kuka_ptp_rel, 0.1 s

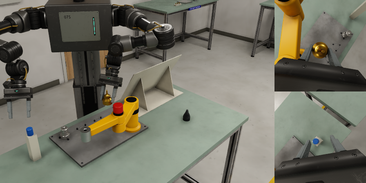R joints 91 39 -99 105 -68 -29 -28, 619 -259 1123, 51 0 -86, 0 -100 0, 65. L joints 88 29 -102 131 -71 -35 -22, 463 128 1089, 40 -23 -89, -49 -87 0, 50. Torso joints 922. Base. Camera 1728 135 1824, -87 10 -48, 12 99 0

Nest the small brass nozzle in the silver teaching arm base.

R: PTP_REL {A1 0.25, A2 0.01, A3 0.06, A4 0.19, A5 -0.28, A6 0.15, A7 0.25}
L: PTP_REL {A1 -2.40, A2 -2.29, A3 -0.78, A4 -1.56, A5 0.97, A6 -2.34, A7 -1.15}
L: GRIP(39.4)
SET_torso({t1 -2.0})
